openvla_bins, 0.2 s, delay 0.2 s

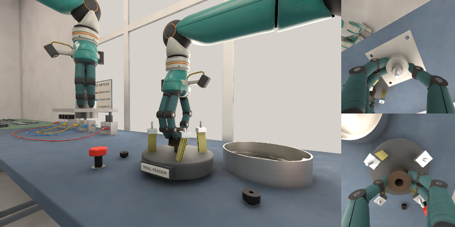R 18 44 381, 0 100 2, -55 2 -84, 37, tips 0 -27 145, 12 28 146, -12 27 146. L -218 -32 395, 0 100 2, -46 -2 89, 38, tips 0 28 145, 12 -28 146, -12 -28 146. Base. Camera 144, 0 -100 -2

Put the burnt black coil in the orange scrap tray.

138 102 120 128 128 128 46 128 128 128 128 128 128 128 128 128 128 128 128 128 128 128 47 128 128 128 128 128 128 128 128 128 128 128 128
